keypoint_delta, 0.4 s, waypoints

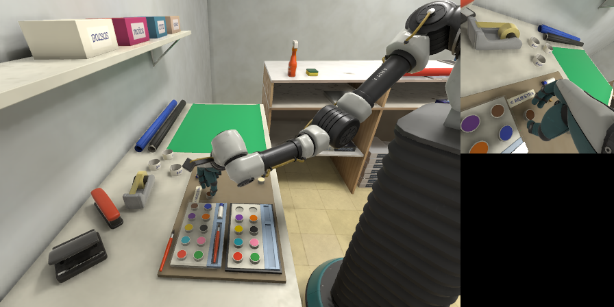R -73 475 567, 0 100 0, -53 1 85, 32, tips 14 24 124, 24 70 125, 7 71 126, -10 40 66, -21 39 60. Base. Camera 1374, -1 52 85, 100 1 0

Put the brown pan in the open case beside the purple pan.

R502517499501500499497499506t500499500i500500500m500500500r500500499l500500500 B500500500
